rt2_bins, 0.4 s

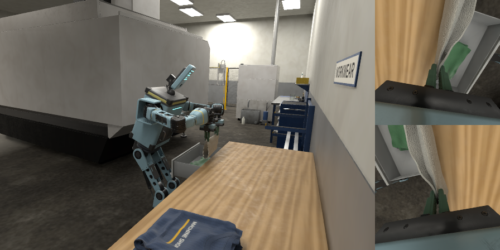R 458 -113 977, 0 0 -100, 100 -2 0, 7. L 468 106 976, 1 1 -100, -100 2 -1, 7. Base. Camera 988 -1770 1449, -38 90 -20, 92 39 2

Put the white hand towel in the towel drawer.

0 118 170 128 128 125 129 245 118 171 127 127 125 129 239 128 128 128
